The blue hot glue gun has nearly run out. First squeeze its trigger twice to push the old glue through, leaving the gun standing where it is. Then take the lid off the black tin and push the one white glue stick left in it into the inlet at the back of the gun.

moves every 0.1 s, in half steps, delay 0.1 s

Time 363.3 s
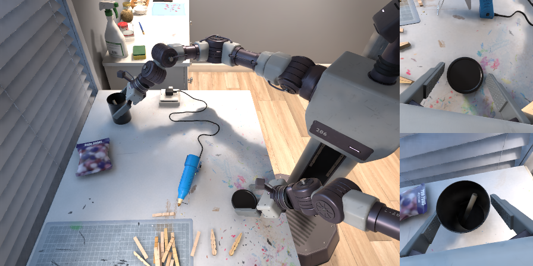C547 R417665440428569491485498599104e520618480 L542678344446576535554500584093e614592275

R511428503516490477460 L522424490
R509442504519484474460 L523418487
R509462502523478471460 L527416486
R510474499525472470460 L529414483
R510486499527462471460 L529412483e557436509
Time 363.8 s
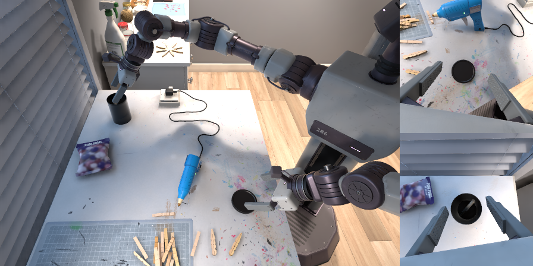C547 R418649440447584495471487595079e510596468 L547658341446576535554500584104e625575275

R509492502529454477460e474434410 L525418485
R507498502530442481460e485446417 L517446493
R507500504529432485500 L508482498
R507506502530426487500
R506510500528424488500
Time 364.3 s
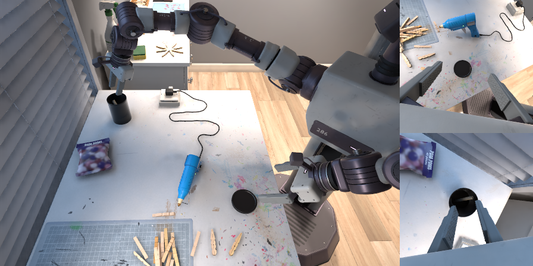C547 R420647440466594499429475565034e504580447 L552642338446576535554500584104e636564276

R506510500526422488500
R506508500524422489500e491498453
R506506500524420489500e498488463
R509508502522420490500e501484473
R509508502520420490500e503484482
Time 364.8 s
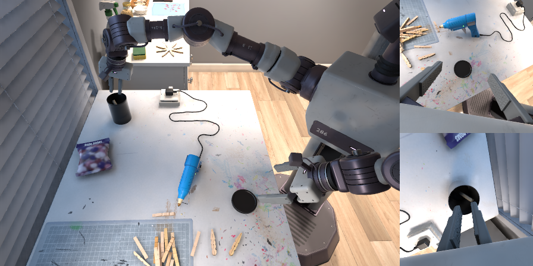C547 R420650440478597502403478487021e502577433 L552642337446576535554500584104e636564276

R505508503519418493500e504484486
R504508501517416493500e502488485
R504508501515422494500e500496485
R504504501509452495500e499502488
R504500501502482499500
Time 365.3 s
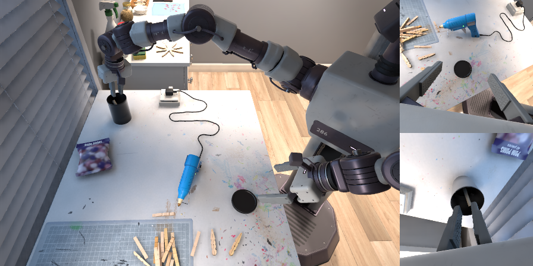C547 R421653441483598504432491427021e503573431 L552642338446576535554500584104e636564276

hold
R502496499
hold
hold
R498514501500502500500
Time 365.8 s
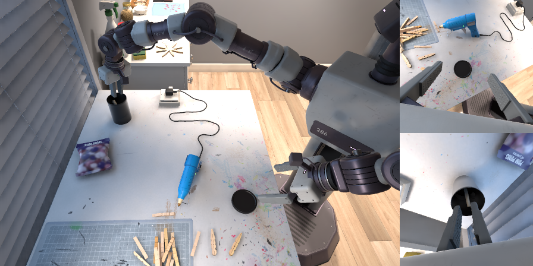C547 R421653441483598503438492422021e503573430 L552642338446576535554500584104e636564276

R494532502
R495546504
R495550504
R494550502
R494552502
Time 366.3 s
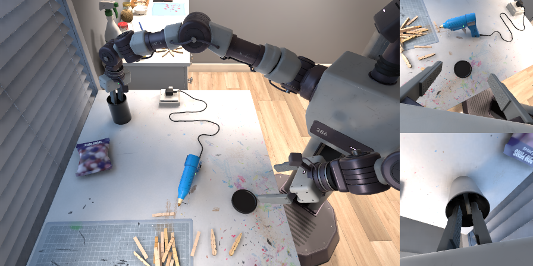C547 R419664441484599504438493422021e501580431 L552642338446576535554500584104e636564276

R494550502
R495548504
R497530503
hold
hold
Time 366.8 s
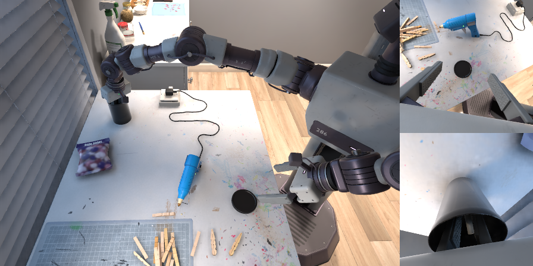C547 R416675442484599504438493422021e498591431 L551642338446576535554500584104e636564276

R506494498500500500479 L504498501
hold
hold
hold
hold
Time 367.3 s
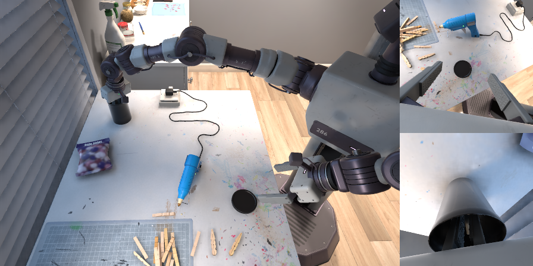C547 R417675442484599504438493422011e498591431 L552642338446576535554500584104e636564276

hold
hold
hold
hold
hold
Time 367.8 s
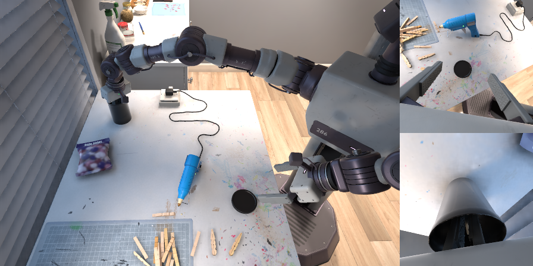C547 R417675442484599504438493422009e498591431 L552642338446576535554500584104e636564276

hold
hold
R504496499
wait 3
R502472499504500507500
R501446502508502512500
R502424501509502510500
R505418503506500507500
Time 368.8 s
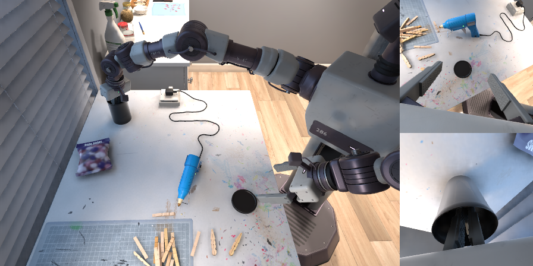C547 R416670442479598506438492422009e499584430 L551642338446576535554500584104e636564276

R502410501
R502408501
R502404501
R504410501
R504442499
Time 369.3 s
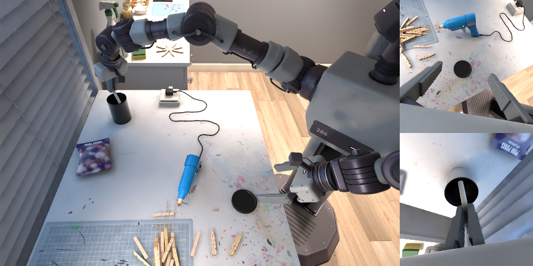C547 R416647442476597509438492422009e504571428 L552642338446576535554500584104e636564276

R504478499
hold
hold
hold
hold
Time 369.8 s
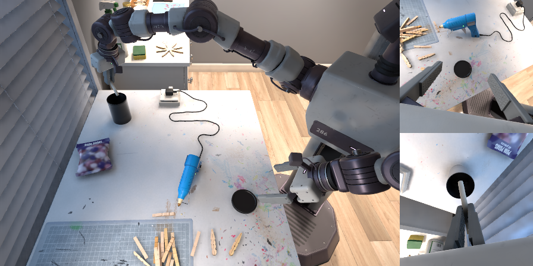C547 R416640442477597509438492422009e504570427 L552642338446576535554500584104e636564276

R546496479491516498500
R587498456480530497500
R609492446477534498500
R612494447478534496500e560430543
R608500448477536494500e555450553
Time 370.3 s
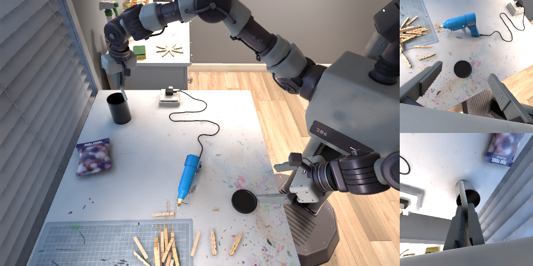C547 R430640434478597502426484435009e514555431 L552642338446576535554500584104e636564276

R605502447477536492500e548468567
R605500447479536491500e541488584
R605498447478536490500e533506593
R607498446478536490500e531512580
R605498447478534488500
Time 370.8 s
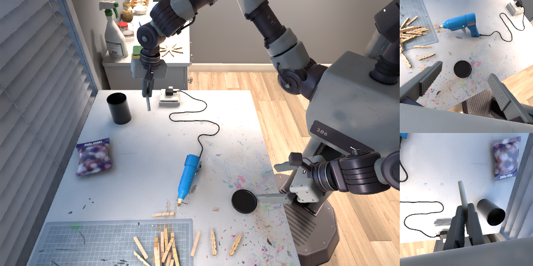C547 R458640420481598489408479467009e528547451 L552642338446576535554500584104e636564276

R605498447480534487500
R605502447480536487500
R605510445479536485500
R604518447479534483500
R602526448480532483500
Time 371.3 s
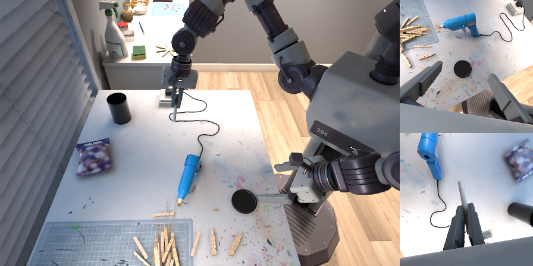C547 R485641406485596476401485501009e537550467 L552642338446576535554500584104e636564276

R596530450481530485500
R576532453486526487500
R554532457489518491500e474514489
R527534463494510493500e466510476
R507532467e460512470
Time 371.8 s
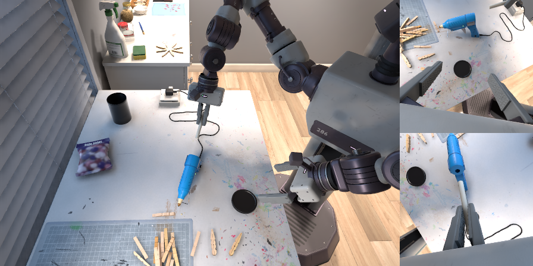C547 R506649393489593465404498527009e534555471 L552642338446576535554500584104e636564276

R498532470e457514465
R494528473e461512465
R497518482
hold
hold
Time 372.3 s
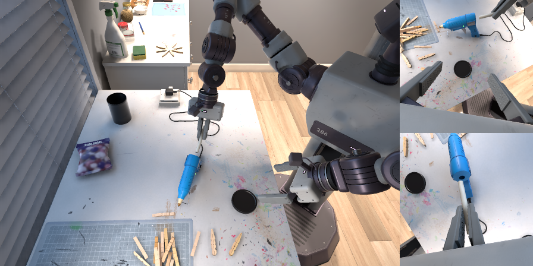C547 R505657385490593465404500529009e525558463 L552642338446576535554500584104e636564276

hold
hold
hold
R500498500
R501498502
R501498502
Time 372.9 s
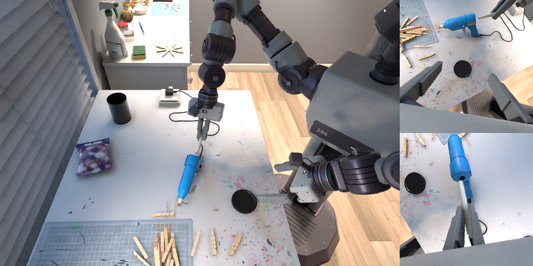C547 R505657386489593464404500529009e525558463 L552642338446576535554500584104e636564276

hold
hold
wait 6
R501502498
R498504494
R496504493
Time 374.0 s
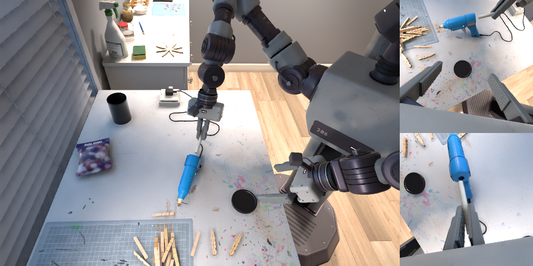C547 R505657386489593464404500529009e525558463 L552642338446576535554500584104e636564276

R496504493
R498504492
R499502490
R499502488
R499502490
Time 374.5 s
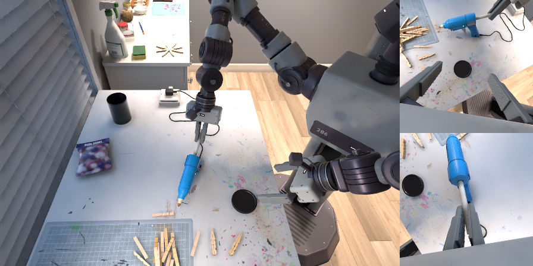C547 R504659383490593465404500529009e523559461 L552642338446576535554500584104e636564276

R500500494
hold
hold
hold
hold
R500502494
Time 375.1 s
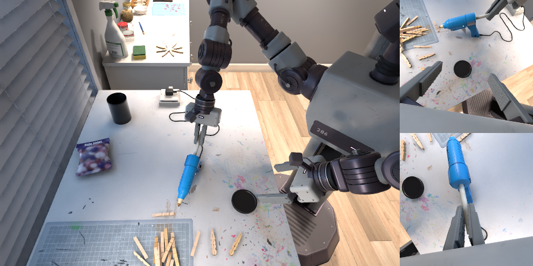C547 R503659382489593464404500529009e522559459 L552642338446576535554500584104e636564276

R500506485
R497506482
R497504482
R498504480
R499504482498502501500
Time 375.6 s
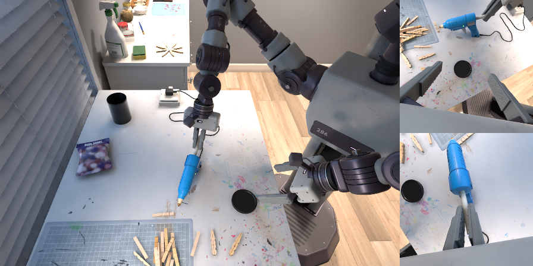C547 R502661377490593465404500529009e519559453 L552642338446576535554500584104e636564276

R499502490
hold
hold
R502498499500500500521
hold
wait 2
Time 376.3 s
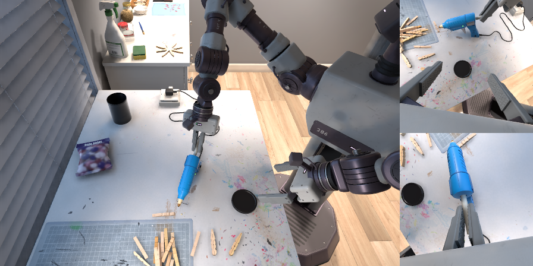C547 R501662376489593464404500529009e518559452 L552642338446576535554500584104e636564276

hold
hold
hold
hold
hold
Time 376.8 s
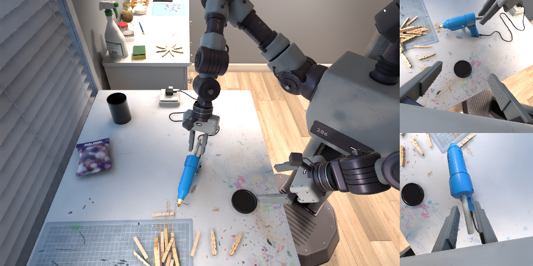C547 R501662376489593464404500529030e518559452 L552642338446576535554500584104e636564276

hold
R504488505501500502520
R505472511
R507456517500500500540
R507450517500500500540
R507444517500500500540
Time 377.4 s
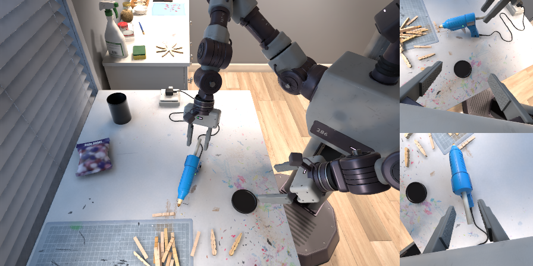C547 R502655378489593464404500529053e521557456 L552642338446576535554500584104e636564276

R507436517502500499533
R507428517
R507426517
R509426516
R509426516
